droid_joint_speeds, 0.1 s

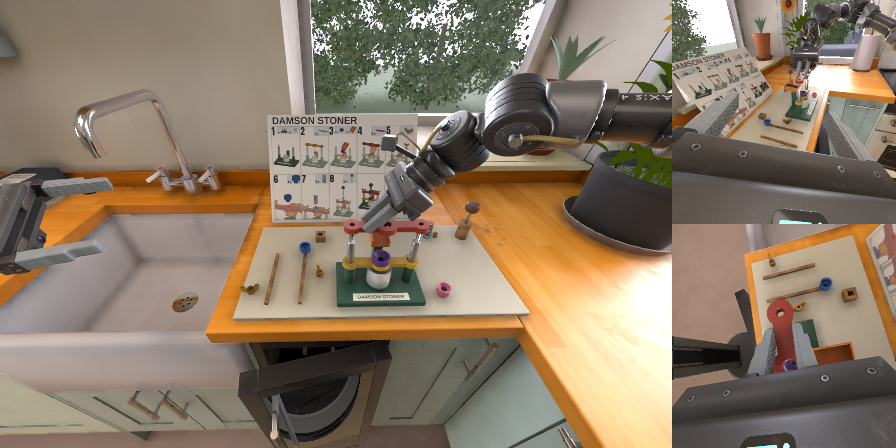R joints 121 34 -112 105 -36 32 -90, 526 -73 211, 0 64 -77, 100 1 0, 23. L joints 19 61 32 122 -64 37 -111, 426 341 306, 40 -91 -7, -89 -37 -28, 110. Torso joints 848. Base. Camera 137 -1 510, 79 -1 -62, -1 -100 0

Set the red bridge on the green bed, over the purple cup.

[-0.05, -0.03, 0.00, 0.00, 0.02, -0.06, 0.00, 0.91, 0.00, 0.00, 0.00, 0.00, 0.00, 0.00, 0.00, 0.00, 0.000, 0.000, 0.000, 0.00]
